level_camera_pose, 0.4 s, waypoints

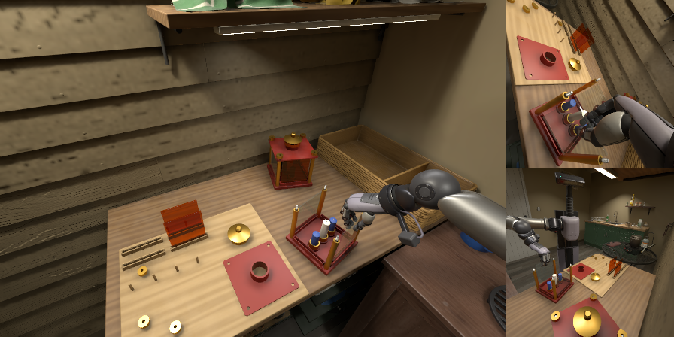R 242 450 354, 5 100 6, -78 1 62, 1, tips 13 32 104, 17 46 106, 4 44 105, -11 41 103. Base. Camera 594, 0 61 79, 100 0 0
R561612338505600506422501562001t500500500i500500500m500500500r500500500 B500500500

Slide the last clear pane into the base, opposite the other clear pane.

R561615338505600506422501562000t500505499i500497499r501499499
